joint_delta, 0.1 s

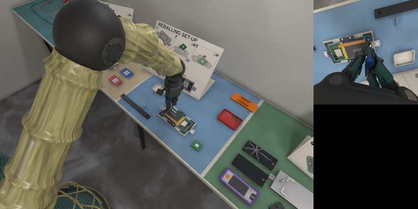R joints 141 11 -6 100 -7 -41 41, 754 -361 92, -1 1 -100, 73 68 0, 8. Torso joints 546. Base. Camera 218 -550 856, 52 26 -81, 44 -90 -1

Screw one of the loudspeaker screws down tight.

R501482481507537512564498 B500500500
